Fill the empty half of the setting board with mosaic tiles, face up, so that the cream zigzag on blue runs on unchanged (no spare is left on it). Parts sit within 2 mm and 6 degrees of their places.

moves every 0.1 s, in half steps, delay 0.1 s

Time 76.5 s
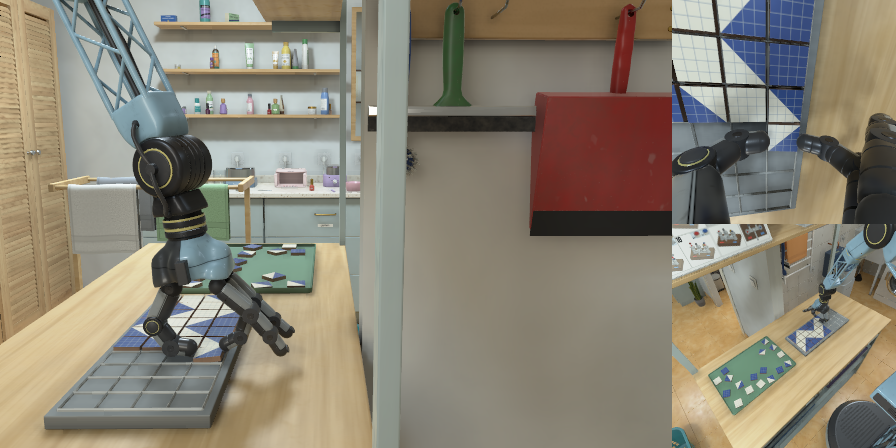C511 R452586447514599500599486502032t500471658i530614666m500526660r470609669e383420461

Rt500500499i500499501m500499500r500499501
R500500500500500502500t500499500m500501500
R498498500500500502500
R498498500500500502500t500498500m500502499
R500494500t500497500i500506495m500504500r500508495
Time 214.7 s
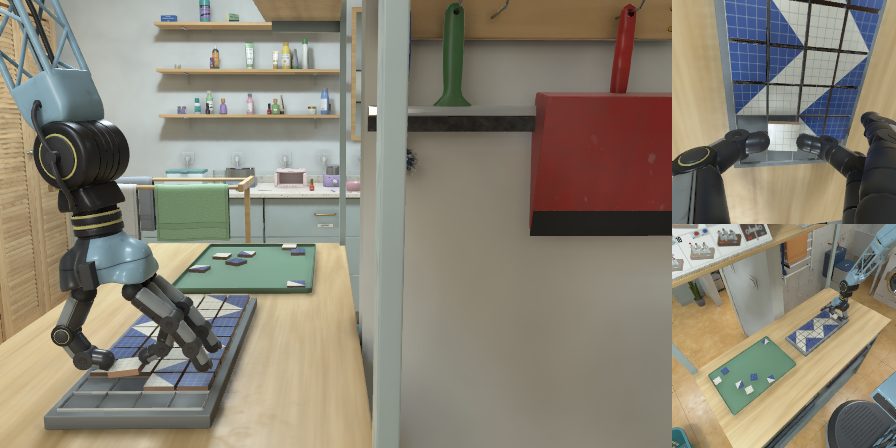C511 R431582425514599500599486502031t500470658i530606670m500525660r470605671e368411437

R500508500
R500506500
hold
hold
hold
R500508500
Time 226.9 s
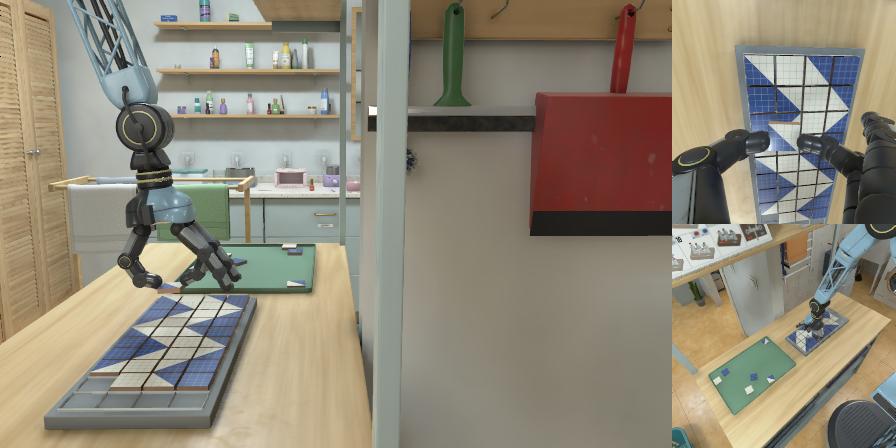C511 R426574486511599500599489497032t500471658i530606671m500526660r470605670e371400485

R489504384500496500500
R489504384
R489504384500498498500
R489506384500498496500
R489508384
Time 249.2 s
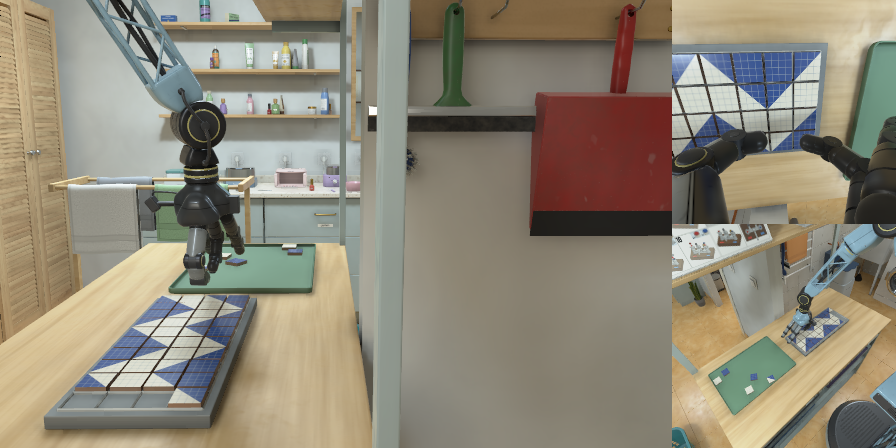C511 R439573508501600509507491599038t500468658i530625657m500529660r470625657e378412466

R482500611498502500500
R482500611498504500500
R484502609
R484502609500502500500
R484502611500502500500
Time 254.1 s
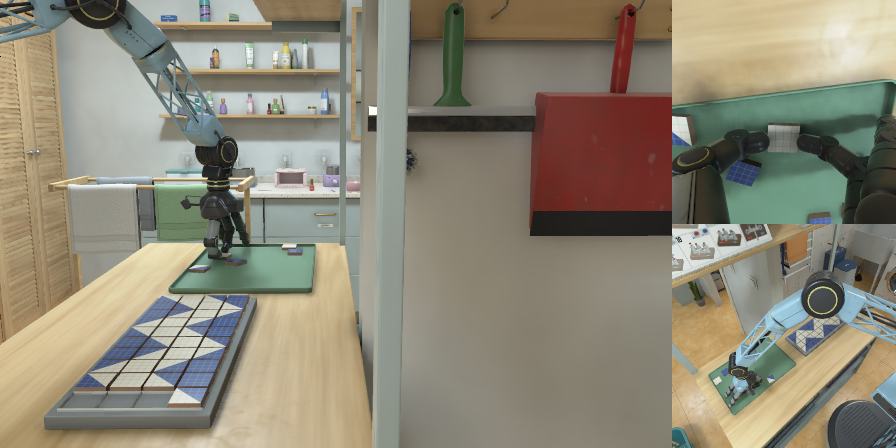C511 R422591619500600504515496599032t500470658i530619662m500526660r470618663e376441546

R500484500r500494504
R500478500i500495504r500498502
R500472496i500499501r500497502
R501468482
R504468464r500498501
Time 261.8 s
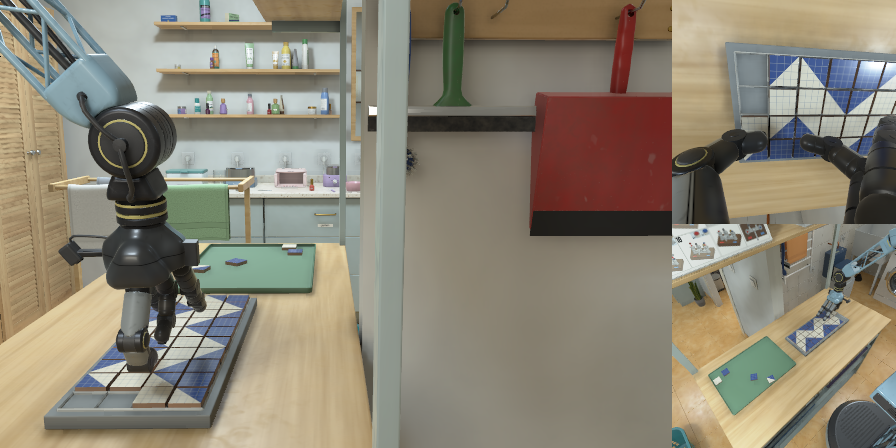C511 R440576427500599511500489599039t500468658i530621660m500530661r470621660e360423412

R482490613r500504496
R482492613498504500500
R482492611
R482494611498504500500i500503497r500503498e520476567
R482496611498504502500e522480571
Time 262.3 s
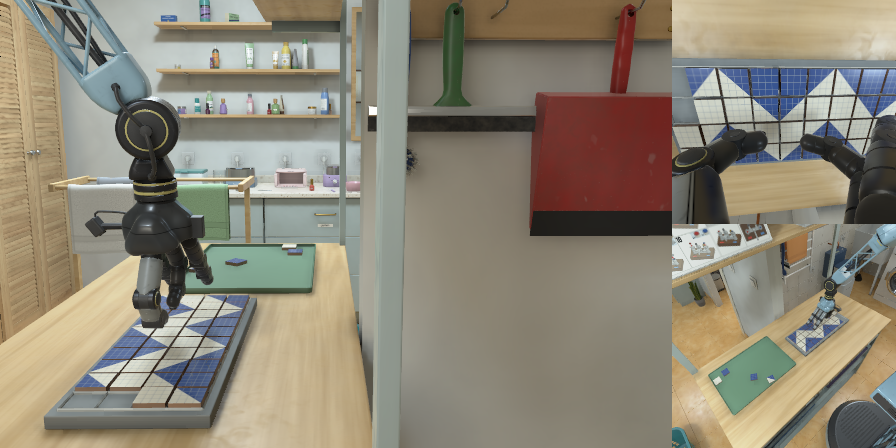C511 R435574456501600509504491599039t500468658i530620661m500530661r470622659e366413431

R482498611498504502500
R482498613498504500500i500503497
R482498613498504500500
R482498613498504500500i500503497
R482500611498504500500i500507494
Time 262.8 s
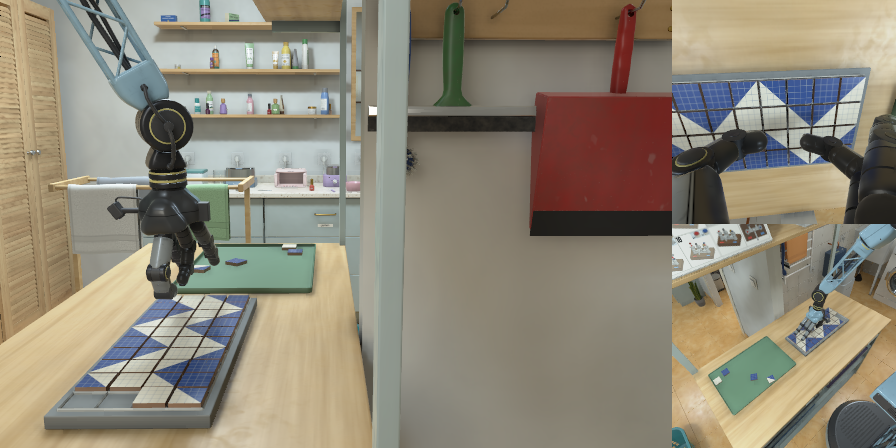C511 R430573488501600507508493599039t500468658i530618663m500530661r470624657e373407457

R482500613498504500500i500507494
R482500611498504500500i500508493
R482502611498504500500i500503497
R482504613498504500500
R482504613498504500500
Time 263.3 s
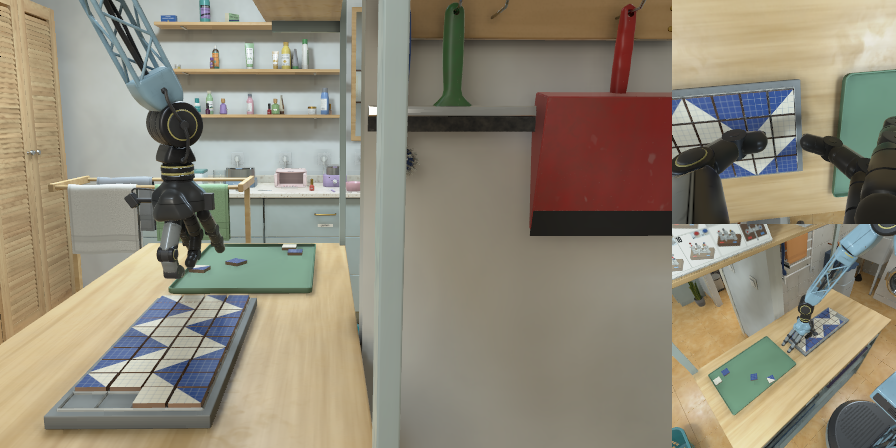C511 R426573518501600505512495599039t500468658i530625657m500530661r470625657e376406481

R480504613498504500500
R482504611498504500500
R482506611498504500500
R482508611
R480508611498502500500
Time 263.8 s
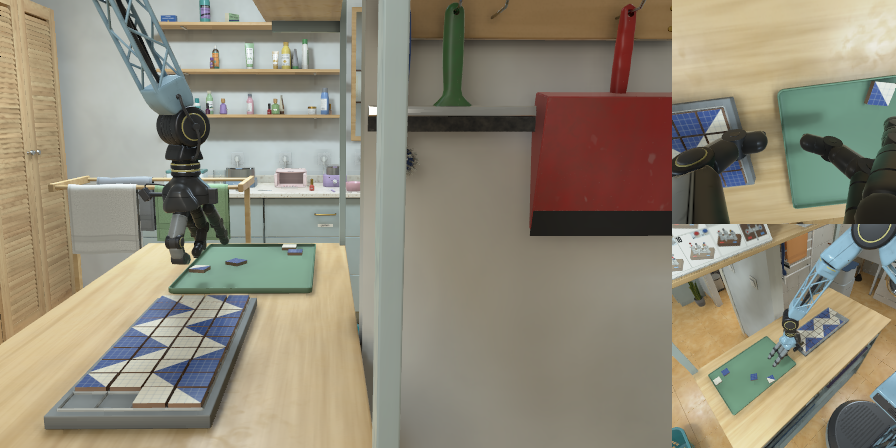C511 R421575547500600503516497599039t500468658i530625657m500530661r470625657e376409504

R482510611498504500500
R482512609
R486514599500504500500
R487514585
R488516569
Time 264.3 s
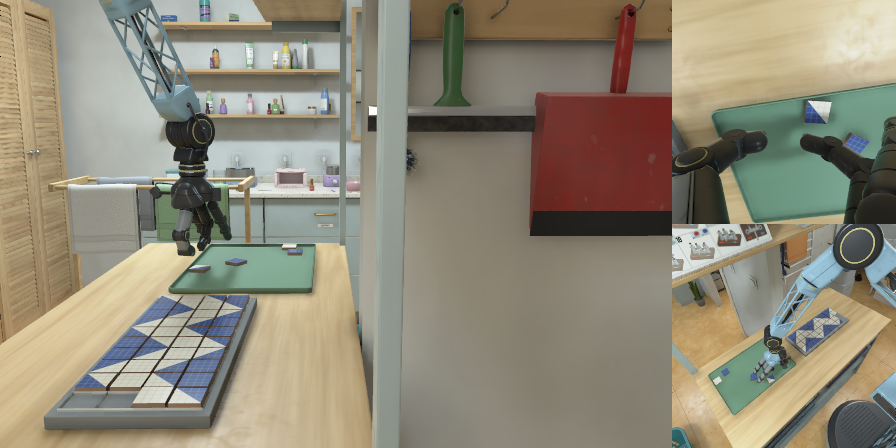C511 R417578575500600501520499598039t500468658i530625657m500530661r470625657e374415524

R491516553500500500500
R494518534
R497516522
R499516510
R498514502
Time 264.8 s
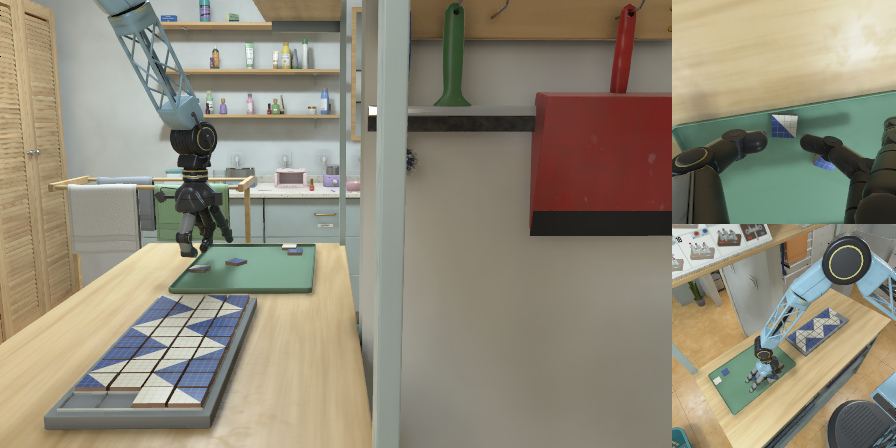C511 R415582586500600501520499598039t500468658i530625657m500530661r470625657e374419530

R500512498
R500506498
R500504500
hold
hold
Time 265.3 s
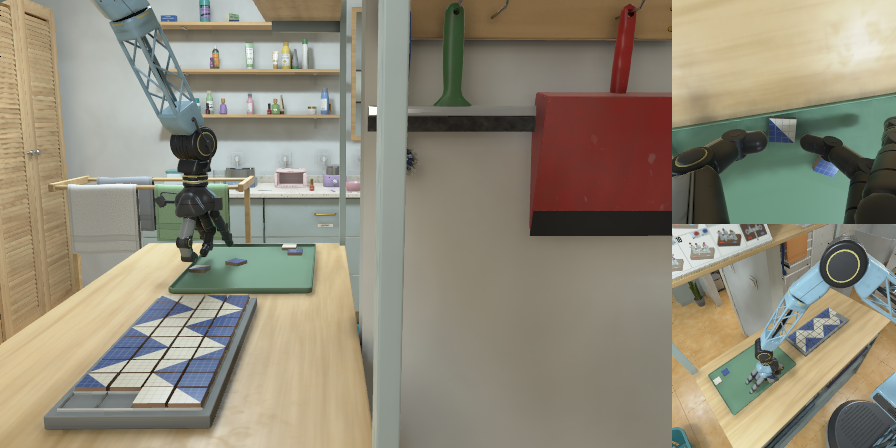C511 R415585586500600501520499598039t500468658i530625657m500530661r470625657e375421531

hold
R502512496
R504526496
R502528498
R500518500
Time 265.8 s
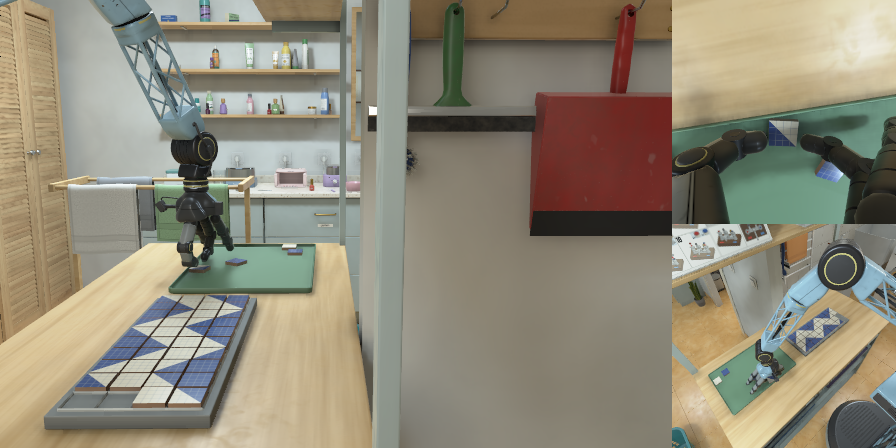C511 R416589586500600501520499598039t500468658i530625657m500530661r470625657e376423531

R500508500
R500506498
hold
hold
R500498500
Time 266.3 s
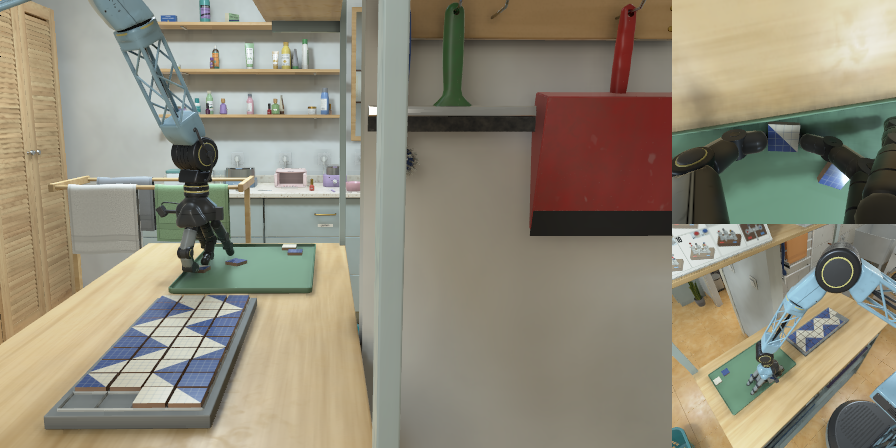C511 R416591586500600501520499598039t500468658i530625657m500530661r470625657e377425532

hold
Rt500502500m500498500
Rt500505500m500494500
Rt500505500
Rt500504500m500494500
Rt500499500m500498499
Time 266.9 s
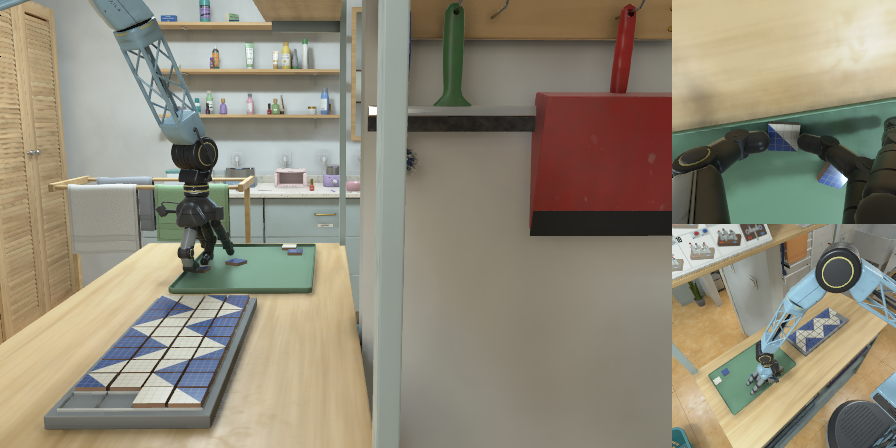C511 R416590586500600501520499598032t500471658i530625657m500526661r470625657e377425532

Rt500501499i500496504m500495498r500496504
Ri500493506m500496498r500493506
R500498500t500503498i500493506m500496498r500493506
R500494500i500493506r500493506
R500490500i500493505r500492506
R500486500t500503499r500494504
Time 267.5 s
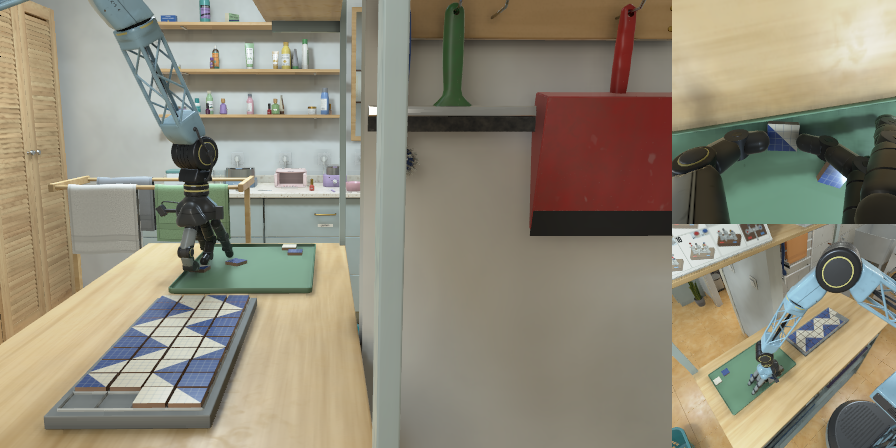C511 R416590586500600501520499598031t500470658i530618663m500525660r470618663e377425532

R500478500i500497502r500498502
R500472496i500496503r500497502
R501468482500504500500i500495503r500496502
R502468464500508500500i500496502r500498501
R507470440500512500500r500498501
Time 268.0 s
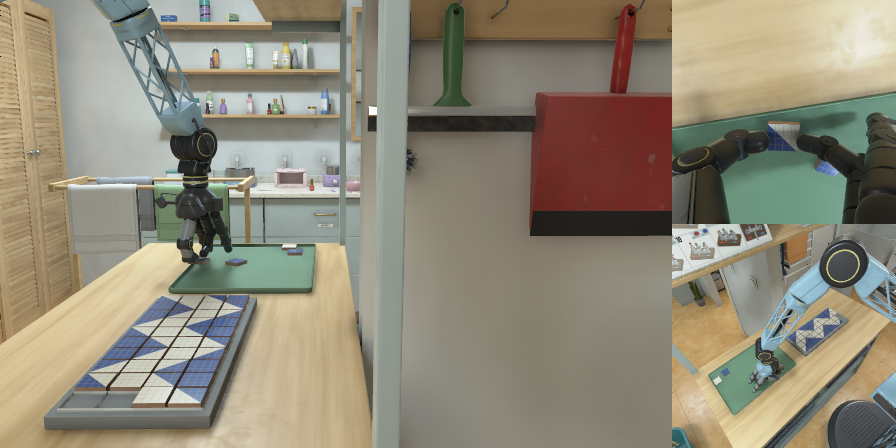C511 R416584584500600501521499598031t500470658i530610669m500525660r470610669e375421530

R507474419502516500500i500498501r500497502
R510478401502520500500
R510482391502522500500
R510484387502524500500
R510486387502526500500
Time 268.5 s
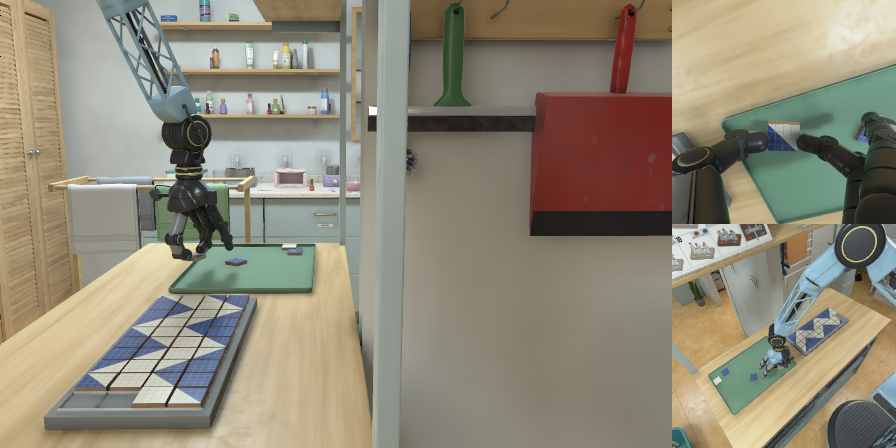C511 R418578560501600503537497593031t500470658i530606670m500525660r470606671e373409513

R509490385502526500500
R512492387502526500500
R510492387500526500500
R510492387500528500500
R510494387502528498500
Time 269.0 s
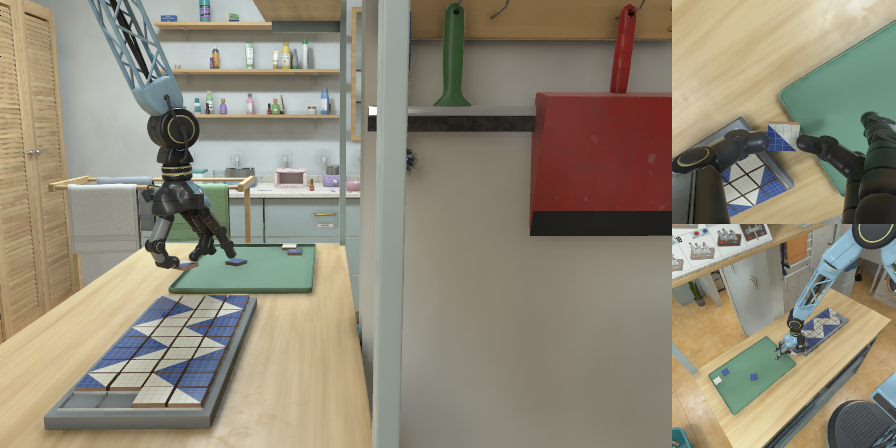C511 R421575530503600504559495581031t500470658i530606671m500525660r470606671e373403496

R511496385502528498500
R511496385502528498500
R510496387502528498500
R508498387502528498500
R510498387500528498500
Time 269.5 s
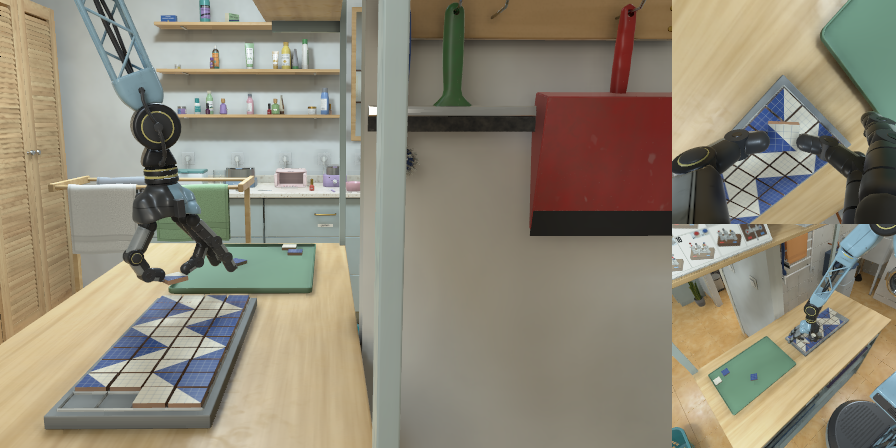C511 R423574504506600505576492565031t500470658i530606671m500525660r470606671e372401481

R512498387500530498500
R512500387502530498500
R510502387502528498500
R510502387500526498500
R510502389500526498500
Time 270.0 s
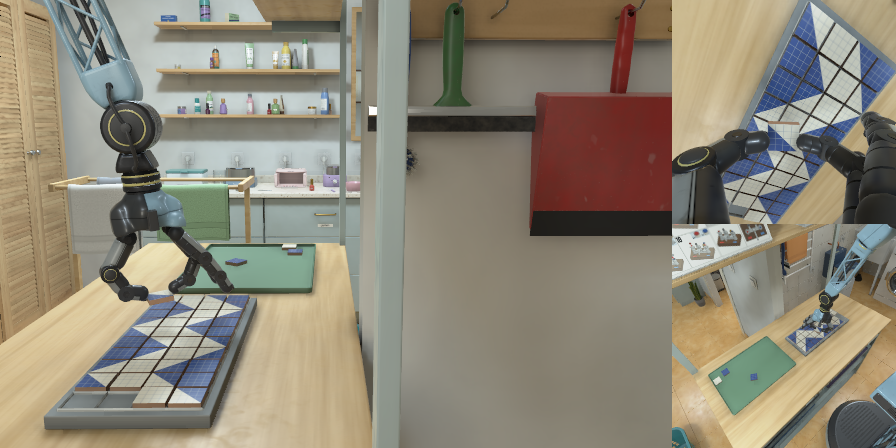C511 R426574474509600505590490543031t500470658i530606671m500525660r470606671e369401463

R510502387500526498500
R509504385500526496500
R512506387500526496500
R510508389500524498500
R510510389500522498500
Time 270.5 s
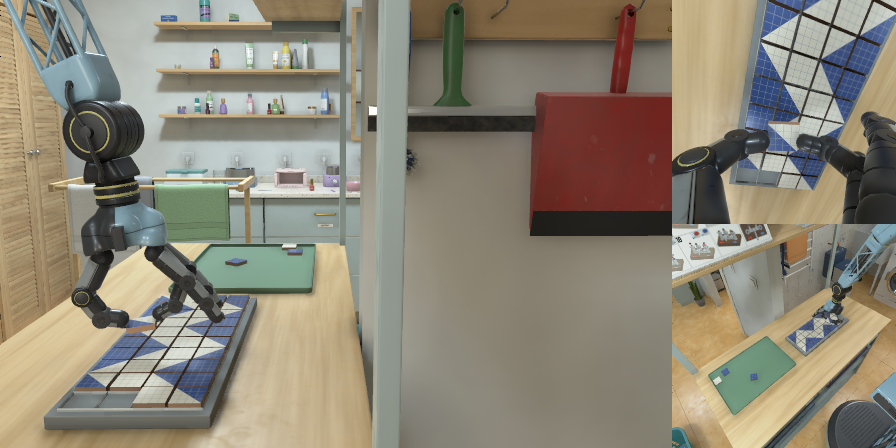C511 R429575441512599502598488518031t500470658i530606671m500525660r470606671e366405443

R508512399500520496500
R507512413500516496500
R506512432500512498500
R505514446
R504516464
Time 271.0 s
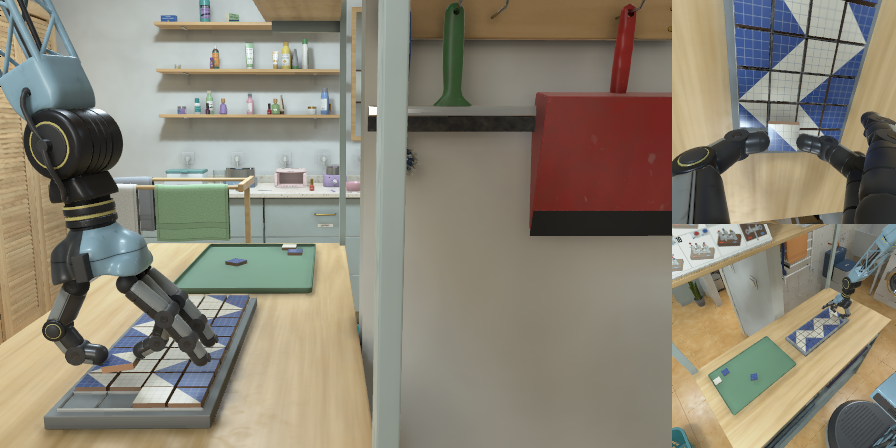C511 R431578418514599501599486503031t500470658i530606671m500525660r470606671e364410431

R501518478498502500500
R501516490
R500514498
R500510500
R500506500
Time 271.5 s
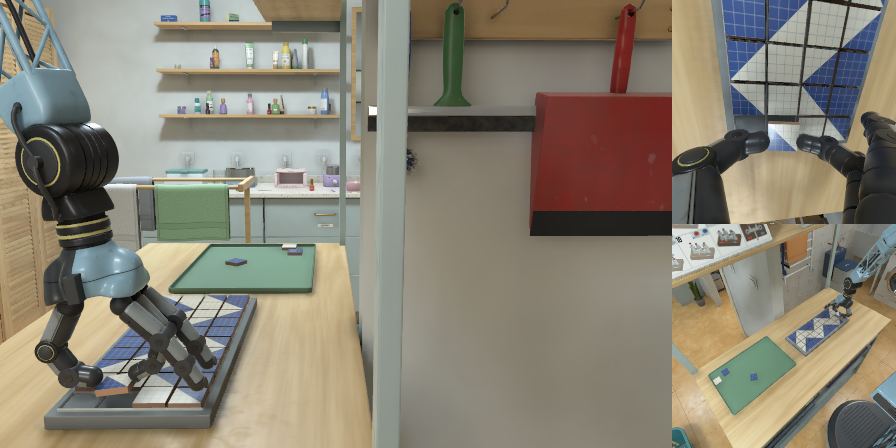C511 R431583414514599500599486502031t500470658i530606671m500525660r470606671e366414429

R500504502
hold
hold
R500500500
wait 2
R500504500
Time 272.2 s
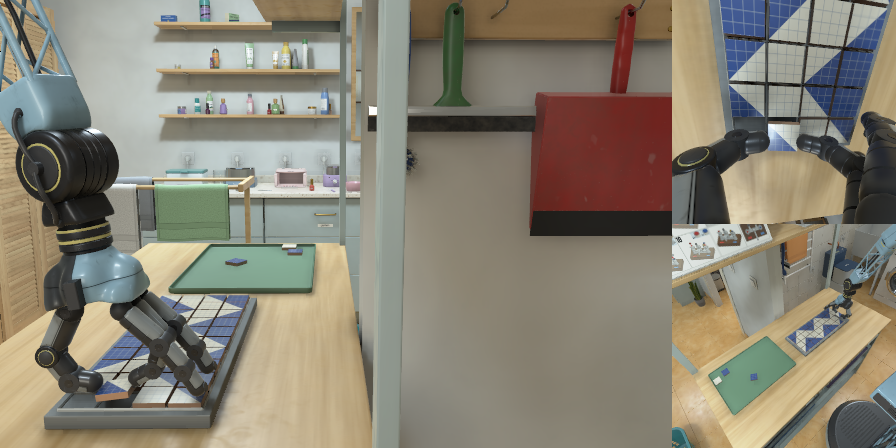C511 R431584414514599500599486502031t500470658i530606671m500525660r470606671e366414429

R498510502m500496499
R498512502502500500500i500501500r500501499
R500510500i500502499
Rm500497499r500502498
R500502500i500501499r500502499
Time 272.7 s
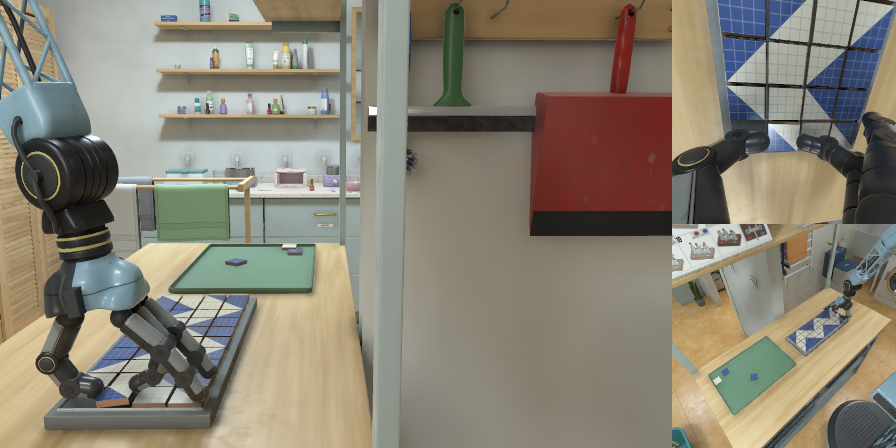C511 R431586414514599501599486502031t500471658i530607670m500526661r470607670e367416428

Ri500502499r500502499
Ri500502499r500502499
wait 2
Rt500501499m500498499
R500500500500500502500t500499500m500499500
Rm500501500r500499500
R500500500500500502500t500499500
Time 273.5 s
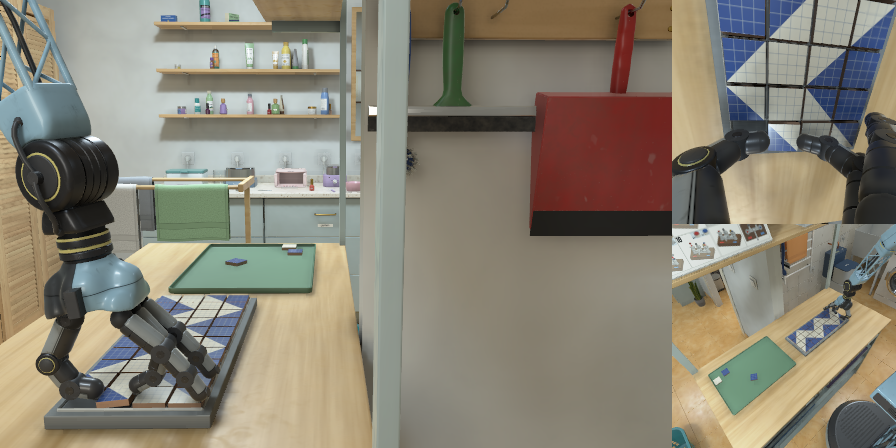C511 R431586414513599501599487502032t500470658i530610669m500525661r470609669e367416428

R500496500t500498500i500502498m500504500r500503498
R500494500t500497500i500508494m500504500r500509494
R500490502t500498500i500511491r500512492
R500486500i500511492r500510492
R500478500i500508494m500500499r500508494
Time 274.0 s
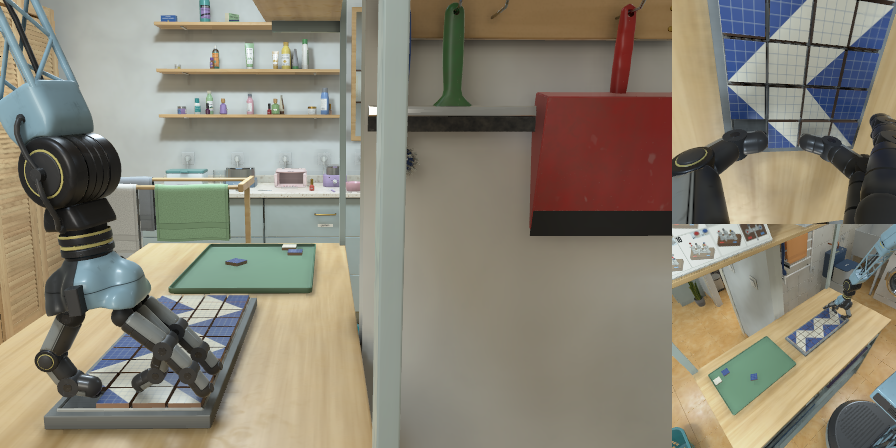C511 R431585414513599501599487502038t500468658i530618662m500530661r470618663e367415429

R500472504r500505496
R501468520500502500500i500502498
R500470542500504502500r500501499
R500474570498506502500
R501478590498506502500i500503497
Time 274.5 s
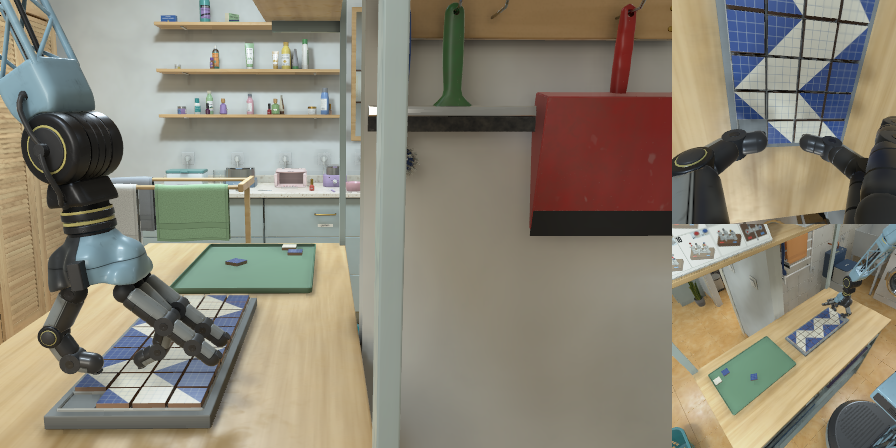C511 R431577420512599501599488500038t500468658i530622659m500529660r470624658e366408436

R502484604500508502500
R502488610500508502500r500502498
R503492614500508502500
R503492616500510502500
R503494616500510502500r500503497
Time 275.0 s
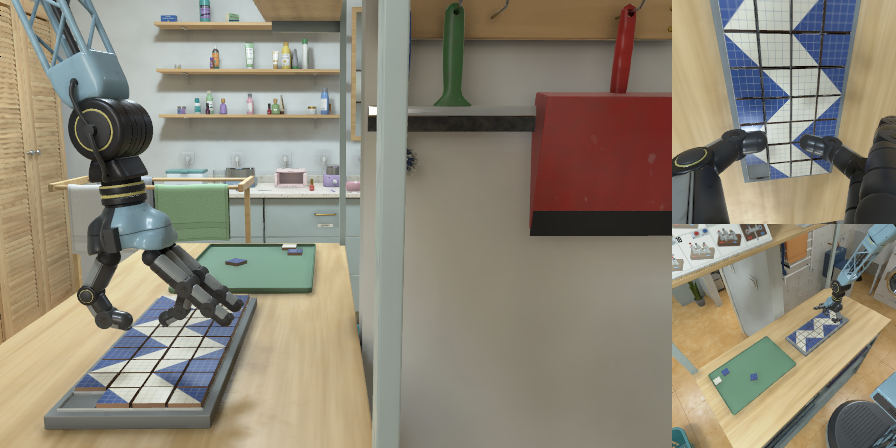C511 R432574448511599499599489492038t500468658i530622659m500529660r470622659e370403459

R503494614500510502500
R503496614500510502500
R503496614500510502500
R503498616500508502500
R503498616500510502500
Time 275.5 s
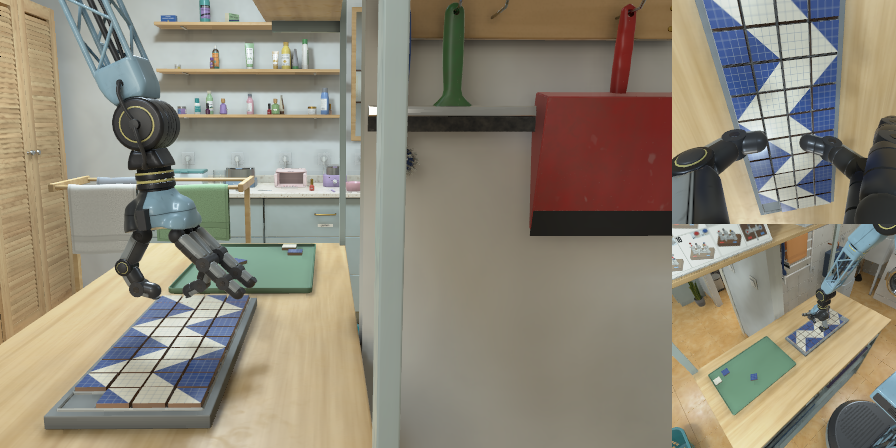C511 R432573478509600499598491483038t500468658i530622659m500529660r470622659e372401484

R501500616500510502500
R501500614500510502500
R501500614500510502500
R503500614500510502500
R503502616500510500500
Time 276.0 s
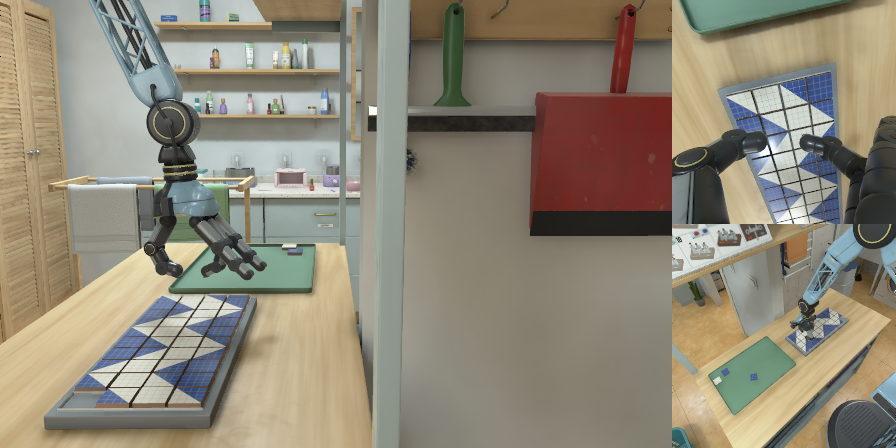C511 R433573508507600498596492473038t500468658i530622659m500529660r470622659e371403508

R503504614500510500500
R501504614502510502500
R501502614502510502500
R503504614500510502500
R503506616500510500500
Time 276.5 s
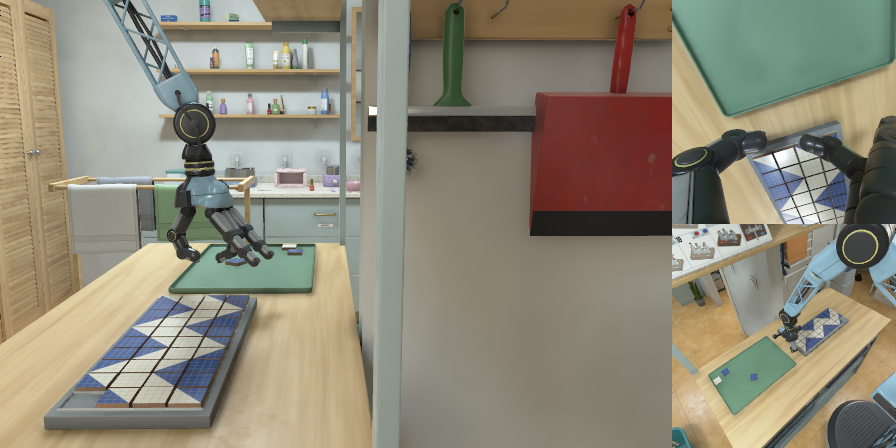C511 R434573538506600498593494464038t500468658i530622659m500529660r470622659e367408529

R503506616502510500500
R500506612502510500500
R502508612502508500500
R501510614500508500500
R503510614500508502500
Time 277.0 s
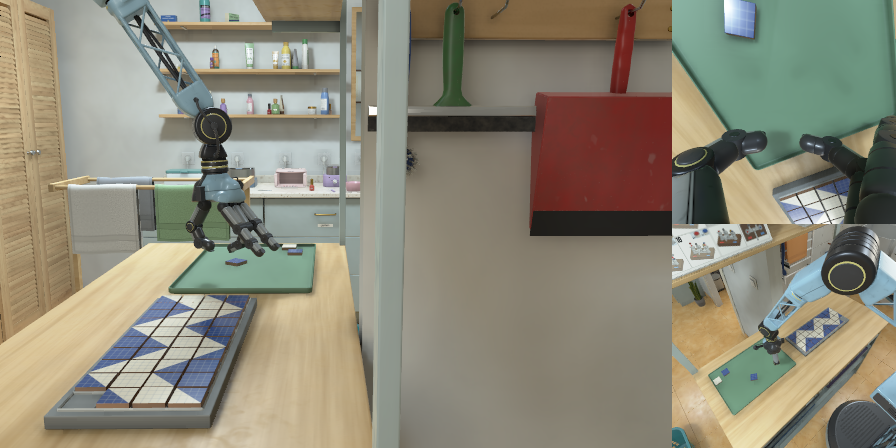C511 R434575566505600498590495457038t500468658i530622659m500529660r470622659e363415544

R500512612502508502500
R502514600502508500500
R501516588
R500516570502504500500
R501516552
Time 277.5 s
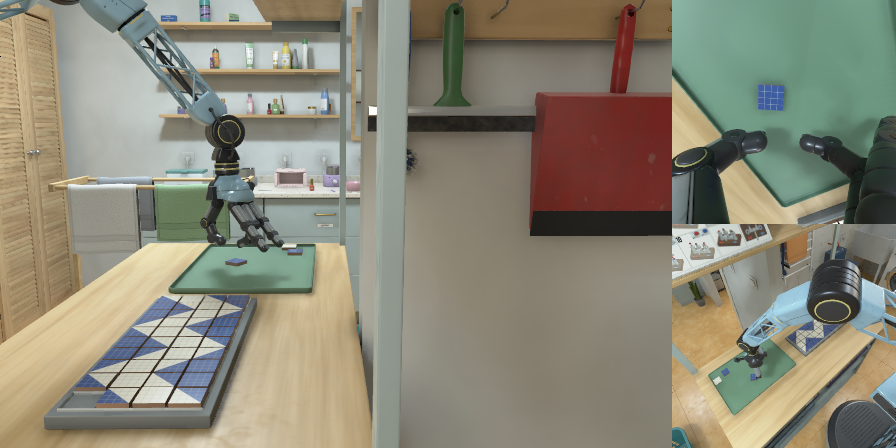C511 R435579595503600498587496450038t500468658i530622659m500529660r470622659e360429560

R502516534
R499516522
R501516512
R500514502
R500510498
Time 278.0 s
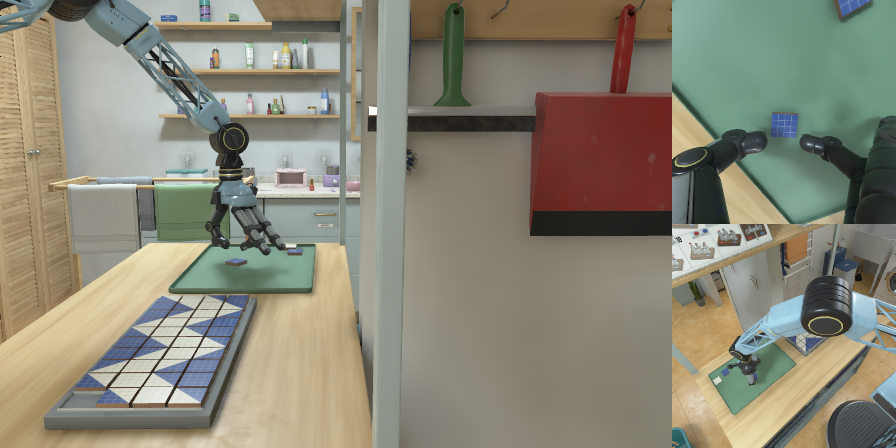C511 R435584602503600498586496449038t500468658i530622659m500529660r470622659e360434563

R500506498
R500504500
hold
hold
hold
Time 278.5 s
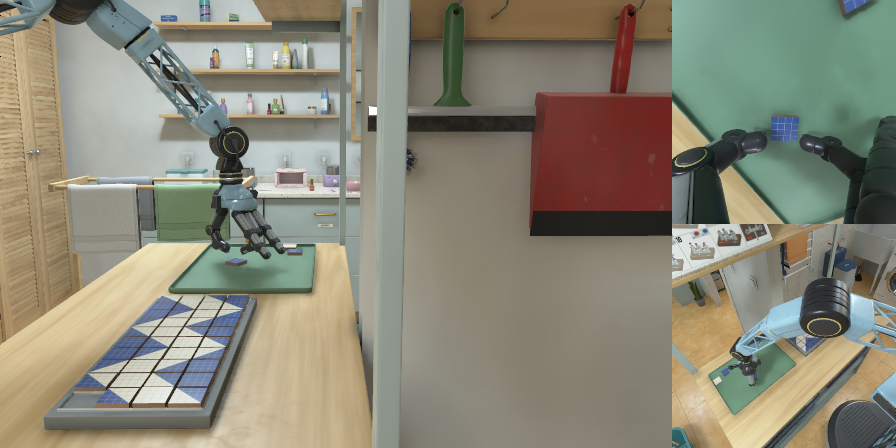C511 R435585602503600499586496449038t500468658i530622659m500529660r470622659e360435563

hold
R502514498500502500500
R504526498
R504528500500502500500
R502520500
R498512498
hold
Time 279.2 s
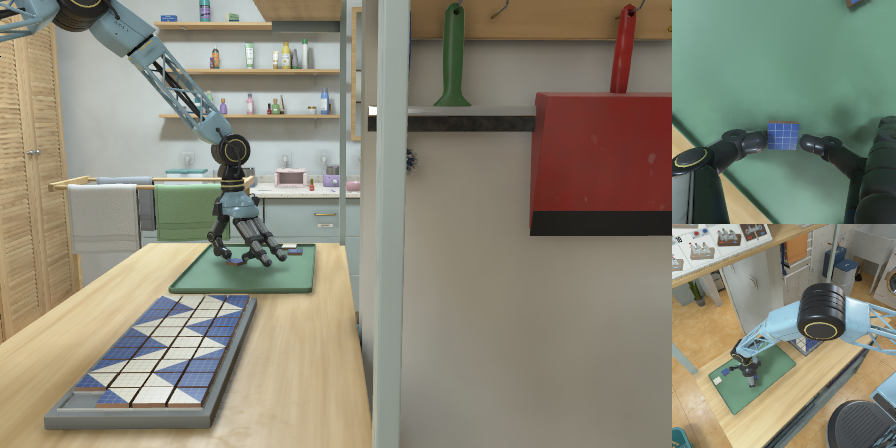C511 R435590602503600498585497448038t500468658i530622659m500529660r470622659e362439564

R500500500
hold
R500500500
hold
Rt500502500i500502498m500498500r500502498
Rt500506500m500495500
hold
Rm500495500r500503497
Rt500499500m500499500
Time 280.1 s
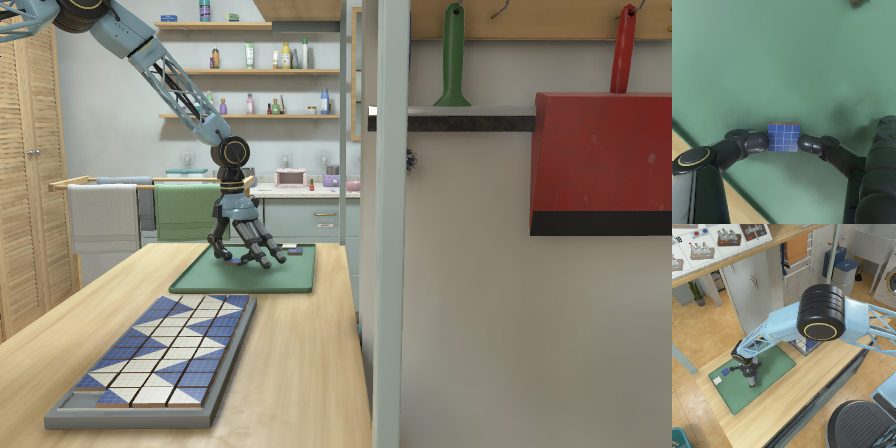C511 R435591602503600498585496448032t500471658i530621660m500526660r470621660e362439564

Rt500500499i500500499m500496498r500501499
Ri500497502r500498502
R500498500t500502499i500496503m500495498r500496503
R500494500i500498502r500496503
R500490500m500496499r500497503
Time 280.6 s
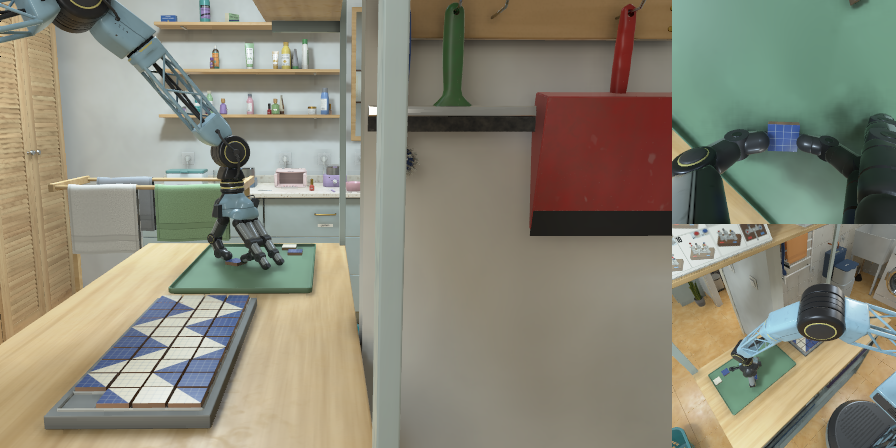C511 R435590602503600498585497448032t500470658i530613667m500525660r470616664e362439564

R500484500t500503499i500501499r500495504
R500478498r500496503
R500472496r500498501
R497470480i500497502
R496468462498498500500
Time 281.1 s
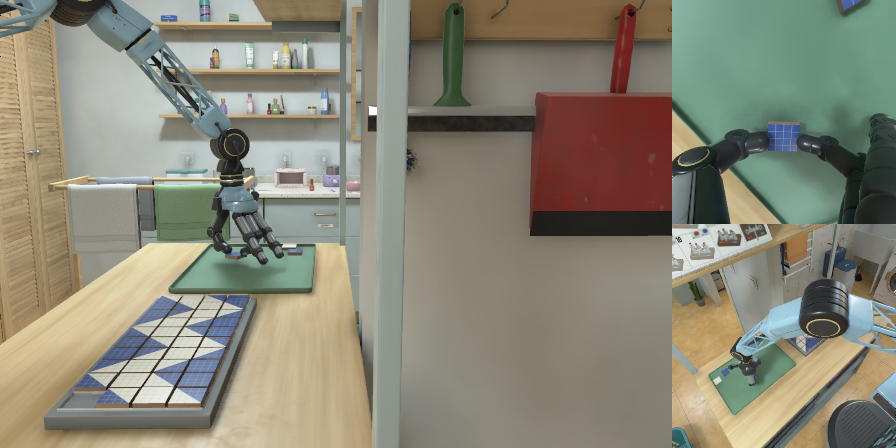C511 R435585601503600499585496448032t500470658i530613666m500526660r470609669e361434563

R496470438498494500500i500496503
R495474418500492498500
R492478400500492498500
R490480388498492500500i500500499
R491484384498492500500
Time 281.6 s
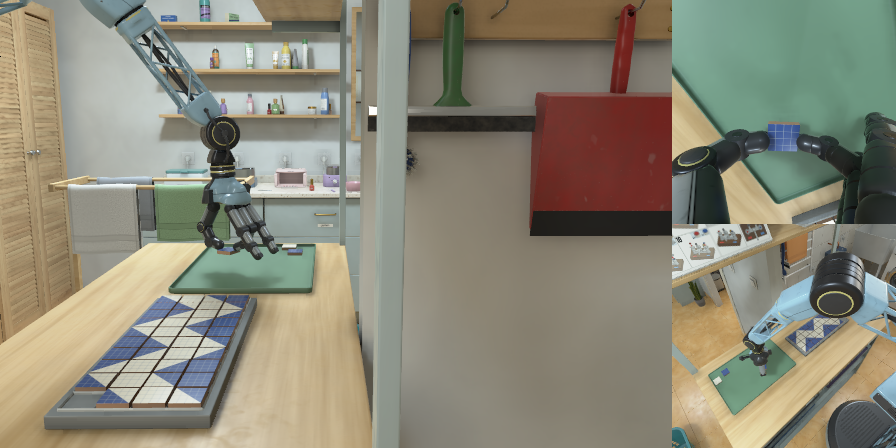C511 R433578579505600498589495454032t500471658i530609669m500526660r470608670e362420551

R491488384498492500500i500500499
R491490384498490500500i500496502
R491490384498490500500
R491490384500490498500
R491492384500490498500
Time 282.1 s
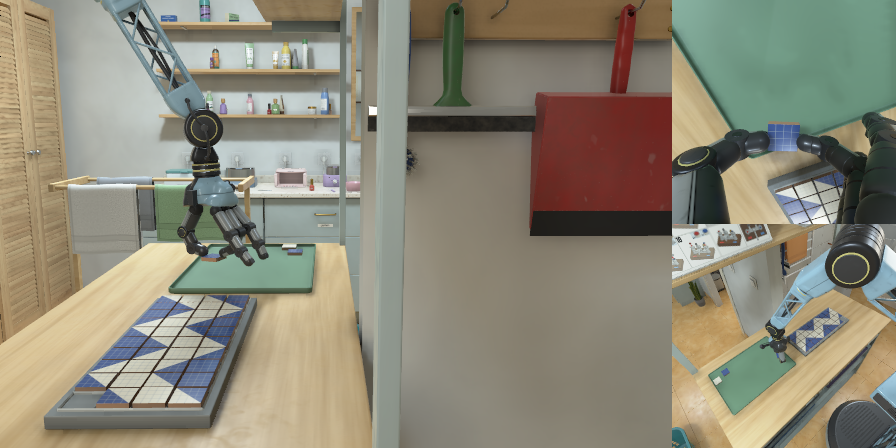C511 R431575549506600498592493462032t500471658i530606670m500526660r470608670e365410534

R489494382498490500500
R489494384498490500500
R491496384498488498500
R491496382498488498500
R489496384500490500500
